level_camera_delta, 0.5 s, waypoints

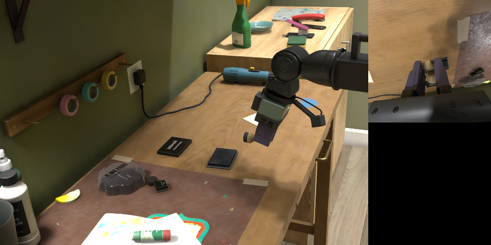R 143 507 959, -30 95 7, -42 -7 -90, 19. Camera 584, -4 43 90, 100 8 0

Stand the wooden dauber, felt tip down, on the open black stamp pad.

R488496506472529507496
